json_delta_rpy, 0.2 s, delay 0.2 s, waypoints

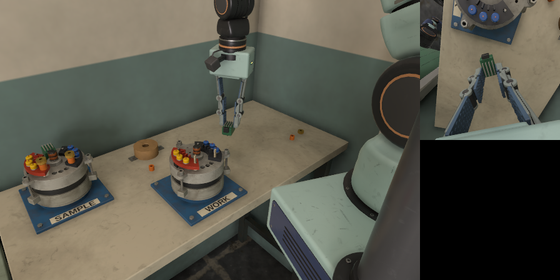R 469 89 148, 0 0 -100, 61 79 0, 25. Base. Camera -203 349 513, 82 -25 -52, -29 -96 0

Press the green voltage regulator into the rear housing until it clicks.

{"arm": {"position": {"x": -25.2, "y": 81.6, "z": 25.4}, "rotation": {"roll": 0.1, "pitch": 0.1, "yaw": 37.8}, "grip": 0.00}, "base": {"forward": -0.2, "left": 0.0, "turn_left": 0.0}}
